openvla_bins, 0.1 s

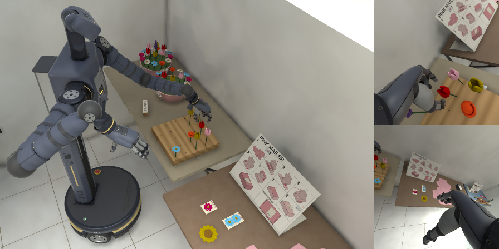R -210 94 1059, -7 71 70, 100 5 5, 96, tips 15 -12 123, 21 106 124, 4 106 125, -13 107 122, -28 104 102. L 90 -25 1697, -7 71 70, -100 -5 -4, 34, tips 15 -13 124, 15 -80 126, 6 -44 74, -10 -40 66, -21 -39 60. Base. Camera 1321, 7 -71 -70

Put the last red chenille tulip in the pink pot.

128 128 128 128 128 128 255 128 128 128 128 128 128 128 128 128 128 128 128 128 128 128 128 133 132 128 128 128 79 129 125 128 128 132 128 128 128 128 128 128 128 128 128 128 128 128 128
